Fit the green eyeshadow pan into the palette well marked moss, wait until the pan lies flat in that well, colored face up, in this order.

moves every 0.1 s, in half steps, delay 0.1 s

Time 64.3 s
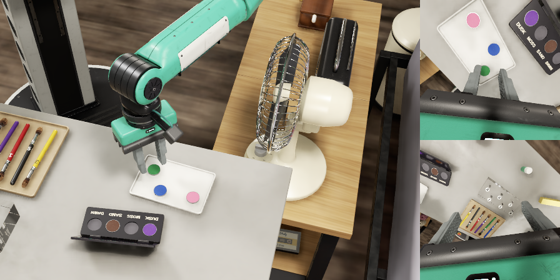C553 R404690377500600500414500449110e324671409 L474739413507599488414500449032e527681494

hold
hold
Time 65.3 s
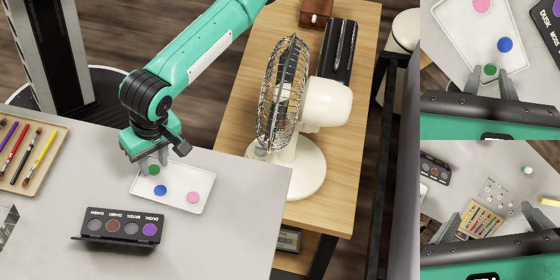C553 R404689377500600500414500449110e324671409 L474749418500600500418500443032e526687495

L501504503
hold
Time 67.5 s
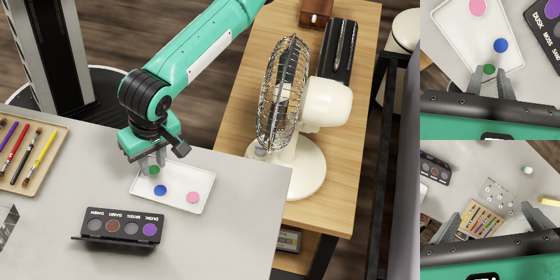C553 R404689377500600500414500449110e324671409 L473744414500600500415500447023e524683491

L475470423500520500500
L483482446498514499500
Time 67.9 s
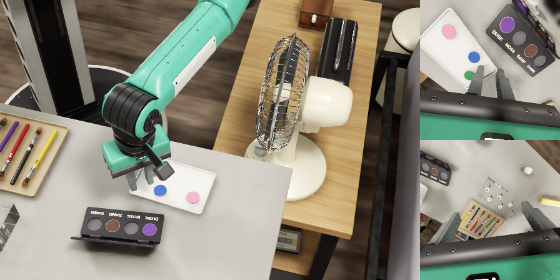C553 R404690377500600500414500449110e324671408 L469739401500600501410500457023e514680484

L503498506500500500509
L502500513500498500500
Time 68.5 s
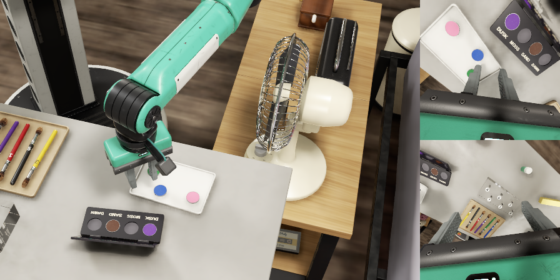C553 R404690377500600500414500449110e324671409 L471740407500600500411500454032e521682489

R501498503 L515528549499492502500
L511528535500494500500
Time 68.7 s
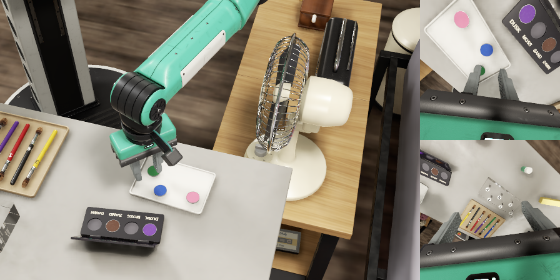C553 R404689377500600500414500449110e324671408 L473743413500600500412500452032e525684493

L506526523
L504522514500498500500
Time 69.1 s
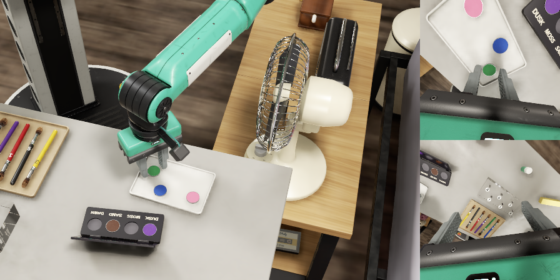C553 R404690377500600500414500449110e324671409 L474749417500600500414500449032e526686495

L501504503
hold
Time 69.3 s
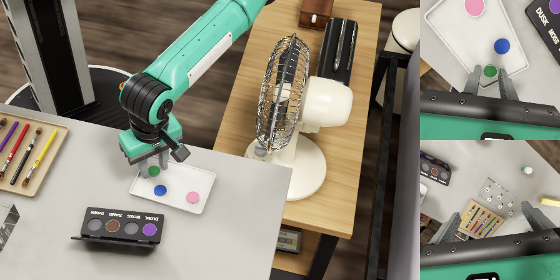C553 R404690377500600500414500449110e324671409 L474749417500600500414500449032e526687495

hold
hold
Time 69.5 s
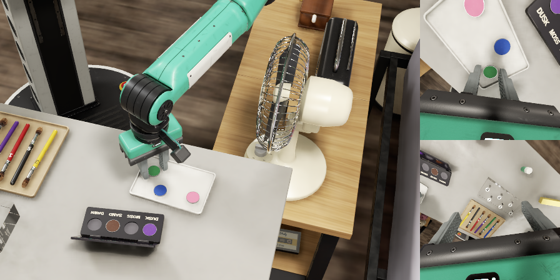C553 R404690377500600500414500449110e324671409 L474750417500600500414500449032e526687495

hold
L498500504500500500490
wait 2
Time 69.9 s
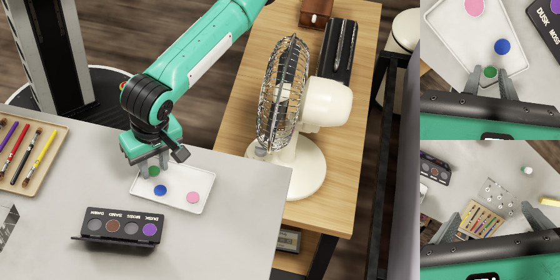C553 R404690377500600500414500449110e324671409 L474750417500600500414500449029e526687495

hold
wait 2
L500488500
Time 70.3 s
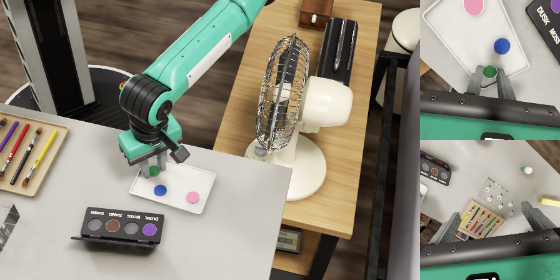C553 R404690377500600500414500449110e324671409 L474750417500600500414500449025e526687495

L499478497
L497466485500504500500
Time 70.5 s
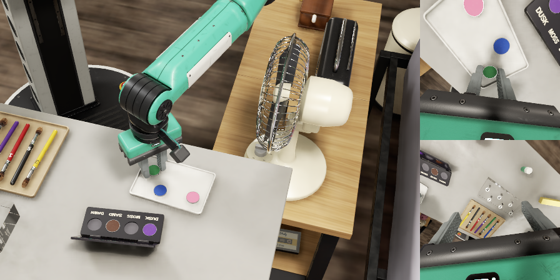C553 R404690377500600500414500449110e324671409 L474748417500600500414500449025e526686494

L491460470500510500500
L484458449500512500500
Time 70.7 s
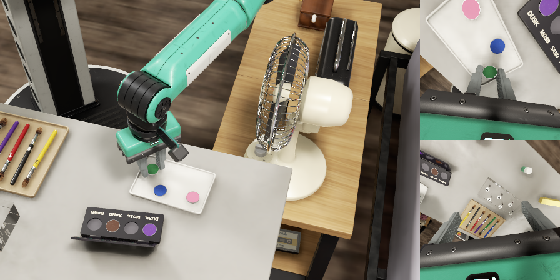C553 R404690377500600500414500449110e324671409 L473744413500600500412500452025e524683492

L478464430498514499500
L477472420498516499500
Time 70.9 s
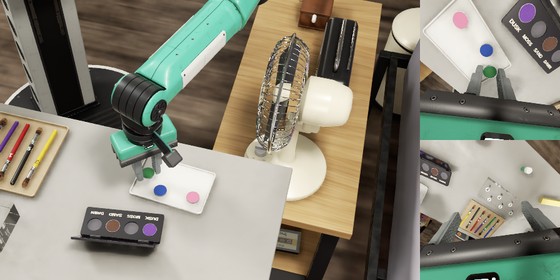C553 R404690377500600500414500449110e324671409 L472741408500600500411500455025e522682490

L477482420498516499500
L479492428498514499500
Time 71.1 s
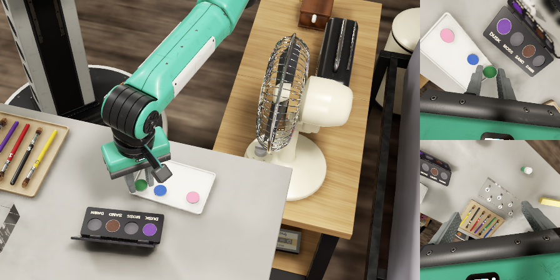C553 R404690377500600500414500449110e324671409 L468738397500600500407500462025e510679481

L483500439498512499500
L488506455498508499500
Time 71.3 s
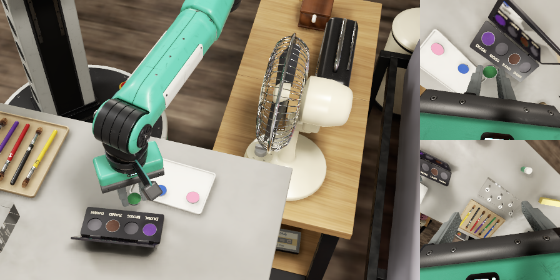C553 R404690377500600500414500449110e324671408 L466738390500600500406500466025e502678477

L492508468497504501500
L497508485497502501500
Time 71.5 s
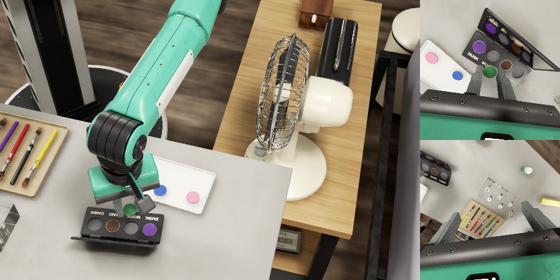C553 R404690377500600500414500449110e324671408 L465739386500600500405500468025e497678475

L498506495
L500504500
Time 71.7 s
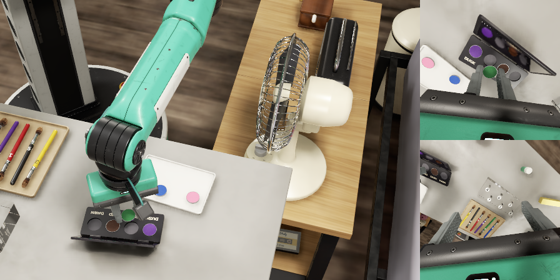C553 R404690377500600500414500449110e324671408 L465740385500600500405500468025e496678474

hold
hold
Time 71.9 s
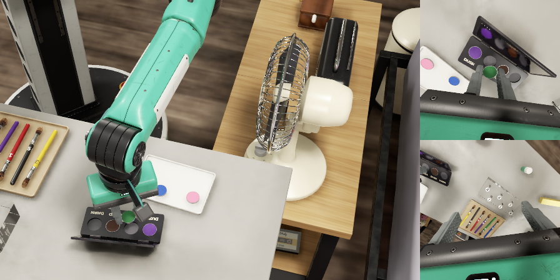C553 R404690377500600500414500449110e324671408 L465741385500600499405500468025e495678474

hold
L504512502
L505526498
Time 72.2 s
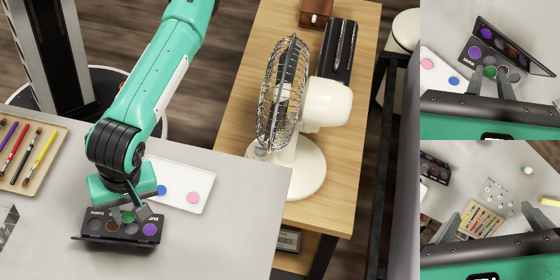C553 R404690377500600500414500449110e324671408 L465741385500600499405500468025e495678474

L503530499
L502526501
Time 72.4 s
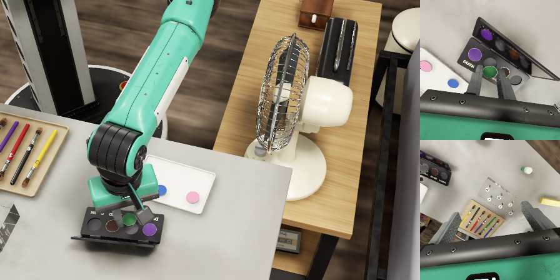C553 R404690377500600500414500449110e324671408 L465744385500600500405500468025e494680474

L503518504
L501510503
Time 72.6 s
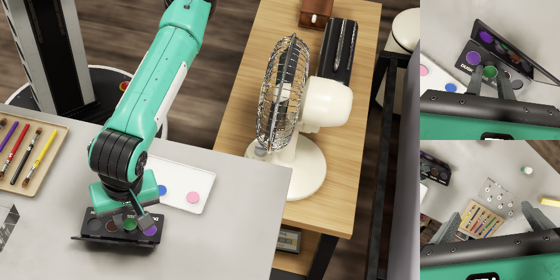C553 R404690377500600500414500449110e324671408 L465747384500600500405500468025e493681474

L501504503
L501502503
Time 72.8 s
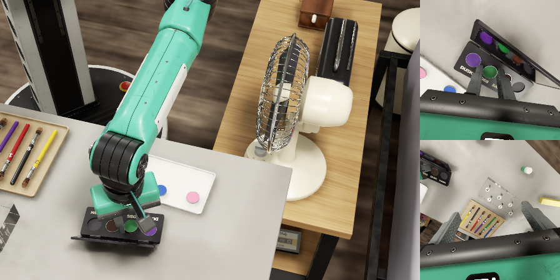C553 R404690377500600500414500449110e324671408 L465748384500600499405500468025e493682474

hold
hold
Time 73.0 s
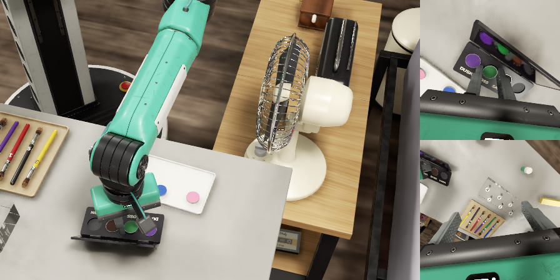C553 R404690377500600500414500449110e324671408 L466749384500600499405500468025e493682474

L500498504
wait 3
L501498503500500500510
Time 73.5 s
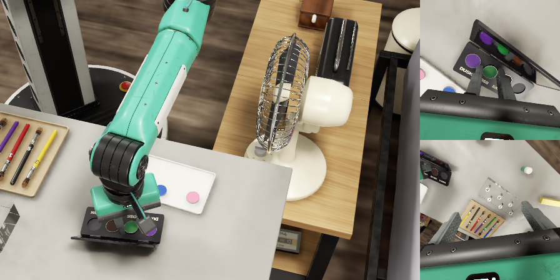C553 R404690377500600500414500449110e324671408 L465749384500600499405500468025e493682474

L501498503500500500505
hold
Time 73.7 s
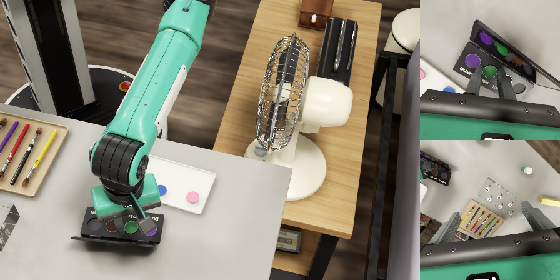C553 R404690377500600500414500449110e324671408 L466749384500600500405500468035e492682474

hold
L500494504
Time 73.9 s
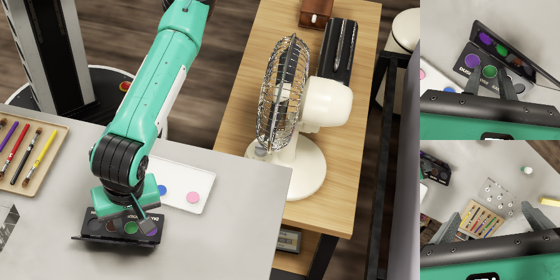C553 R404690377500600500414500449110e324671408 L466749384500600500405500468030e492682474

L500486504
L500472504
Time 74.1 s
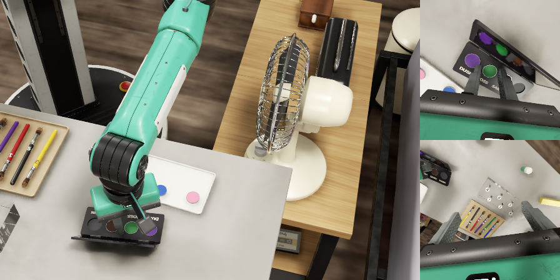C553 R404690377500600500414500449110e324671408 L465748384500600500405500468030e493682474

L500456504
L502436505
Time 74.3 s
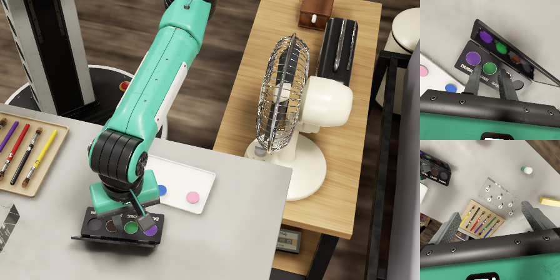C553 R404690377500600500414500449110e324671408 L465744385500600499405500468030e494679474

L502418510
L500412518500500500540
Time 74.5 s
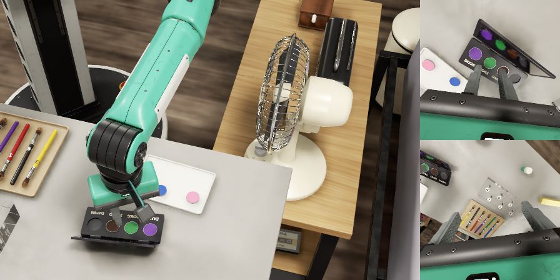C553 R404690377500600500414500449110e324671408 L465736385500600499405500468030e497675474

L499412531500500500540
L501422541500500500540
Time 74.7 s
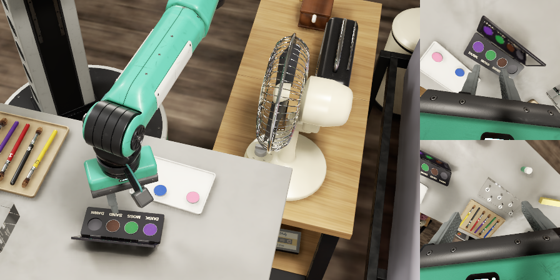C553 R404690377500600500414500449110e324671408 L465729387500600499405500468047e498673474

L500438547500500500520
L499458545e533492515
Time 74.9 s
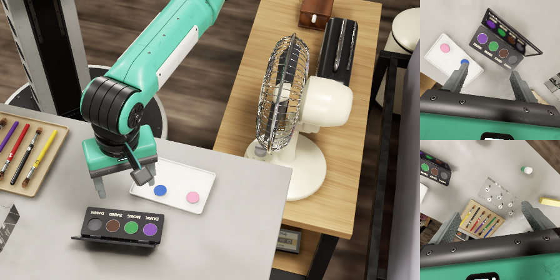C553 R404690377500600500414500449110e324671408 L465721391500600499405500468078e504669476

L499474536e523500512
L499486522e509506505
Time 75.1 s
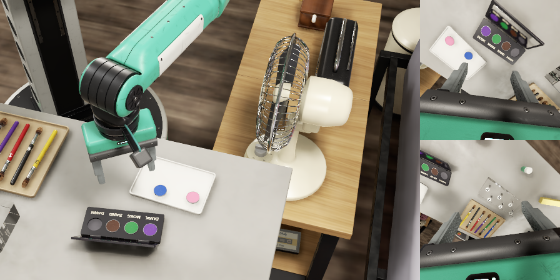C553 R404690377500600500414500449110e324671408 L465717395500600499405500468078e508668478

L501492512e502500501
Le496498498
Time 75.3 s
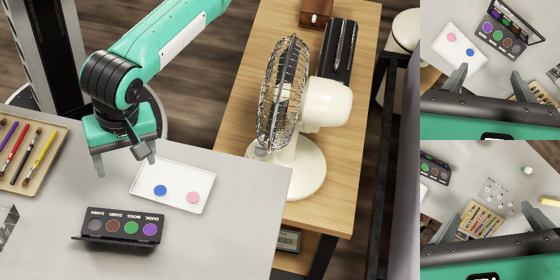C553 R404690377500600500414500449110e324671408 L465716397500600499405500468078e510668480

hold
hold
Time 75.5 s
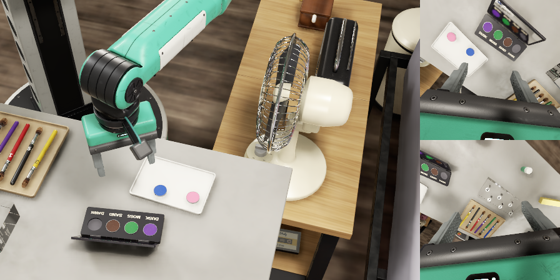C553 R404690377500600500414500449110e324671408 L465716397500600499405500468078e510668480

hold
hold
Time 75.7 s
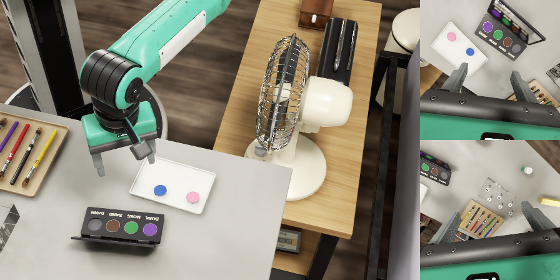C553 R404690377500600500414500449110e324671408 L465716397500600499405500468078e510668480

hold
hold
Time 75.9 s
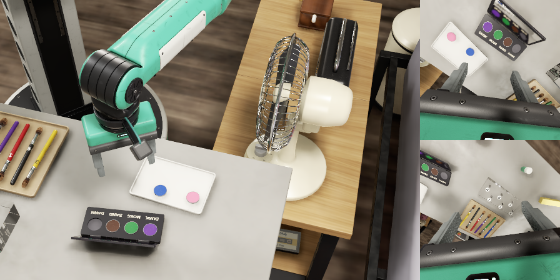C553 R404690377500600500414500449110e324671408 L465716397500600499405500468078e510668480

hold
hold
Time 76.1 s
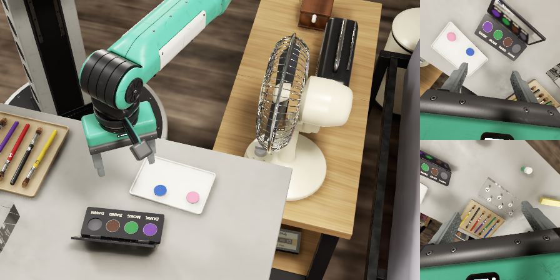C553 R404690377500600500414500449110e324671408 L465716397500600499405500468078e510668480

hold
hold
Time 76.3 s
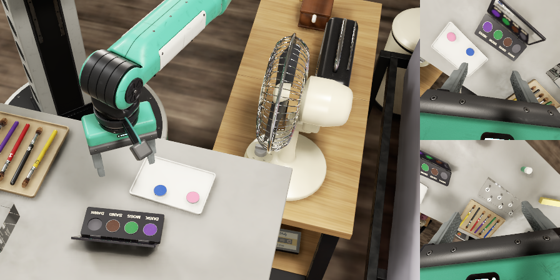C553 R404690377500600500414500449110e324671408 L465716397500600499405500468078e510668480

hold
hold
